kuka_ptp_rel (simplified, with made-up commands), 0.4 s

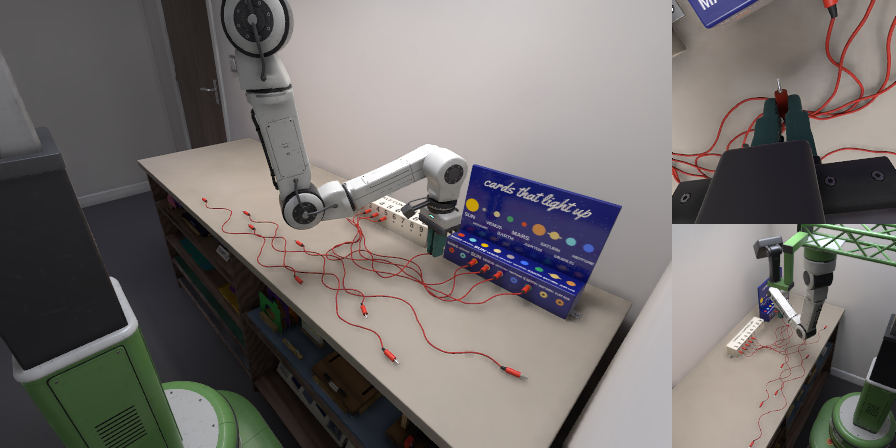R joints 39 3 -13 108 1 -108 -12, 649 -233 77, 5 -1 -100, -24 -97 0, 10. Torso joints 586. Base. Camera -31 -629 576, 57 66 -50, 76 -65 0

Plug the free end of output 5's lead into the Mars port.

PTP_REL {A1 -1.05, A2 3.62, A3 -1.31, A4 -7.58, A5 1.56, A6 4.20, A7 -9.74}
GRIP(0.0)
